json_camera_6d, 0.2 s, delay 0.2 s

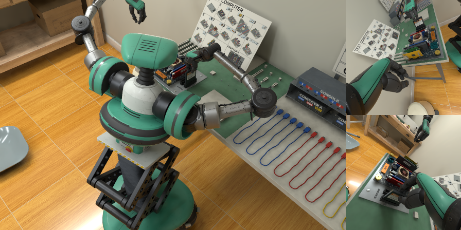R 88 -226 1567, -6 60 79, -54 -69 48, 5, tips 14 35 124, 24 54 126, 8 56 125, -10 43 56, -22 42 51. L -193 -522 1751, 0 67 74, -94 -25 23, 6, tips 15 -37 125, 23 -57 126, 6 -57 125, -10 -40 66, -21 -39 60. Base. Camera 1964, -1 -67 -74
{"right": {"position": [0.088, -0.226, 1.567], "rotation": [-0.839, 0.402, -0.367, -0.541, -0.689, 0.483], "gripper": 0.005, "thumb": [0.014, 0.035, 0.124], "index": [0.024, 0.054, 0.126], "middle": [0.008, 0.056, 0.125], "ring": [-0.010, 0.043, 0.056], "little": [-0.022, 0.042, 0.051]}, "left": {"position": [-0.193, -0.522, 1.751], "rotation": [-0.337, 0.700, -0.630, -0.942, -0.248, 0.228], "gripper": 0.006, "thumb": [0.015, -0.037, 0.125], "index": [0.023, -0.057, 0.126], "middle": [0.006, -0.057, 0.125], "ring": [-0.010, -0.040, 0.066], "little": [-0.021, -0.039, 0.060]}, "base": [0.000, 0.000, 0.000]}

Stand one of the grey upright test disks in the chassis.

{"right": {"position": [0.087, -0.231, 1.561], "rotation": [-0.839, 0.402, -0.367, -0.541, -0.689, 0.483], "gripper": 0.016, "thumb": [0.015, 0.030, 0.124], "index": [0.024, 0.061, 0.126], "middle": [0.007, 0.062, 0.125], "ring": [-0.010, 0.042, 0.060], "little": [-0.022, 0.041, 0.054]}, "left": {"position": [-0.193, -0.522, 1.750], "rotation": [-0.337, 0.700, -0.629, -0.942, -0.248, 0.228], "gripper": 0.006, "thumb": [0.015, -0.036, 0.125], "index": [0.023, -0.057, 0.126], "middle": [0.006, -0.058, 0.126], "ring": [-0.010, -0.040, 0.066], "little": [-0.021, -0.039, 0.060]}, "base": [0.000, 0.000, 0.000]}
